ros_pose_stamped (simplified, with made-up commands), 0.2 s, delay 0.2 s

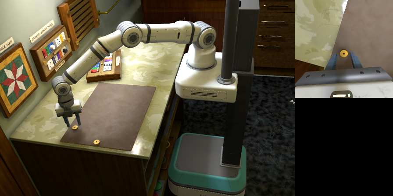R 610 479 45, 1 0 -100, -90 -43 0, 42. Base. Camera -88 1347 940, 27 -75 -60, -96 -26 -9
pose: {position: {x: 0.6098, y: 0.4790, z: 0.0453}, orientation: {x: -0.846, y: 0.534, z: -0.004, w: 0.000}}
gripper: {position: 0.0417}
base: {forward: 0.0000, left: 0.0000, turn_left: 0.000}

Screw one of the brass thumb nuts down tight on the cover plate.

pose: {position: {x: 0.6091, y: 0.4784, z: 0.0289}, orientation: {x: -0.845, y: 0.534, z: -0.003, w: 0.003}}
gripper: {position: 0.0017}
base: {forward: 0.0001, left: 0.0000, turn_left: 0.000}
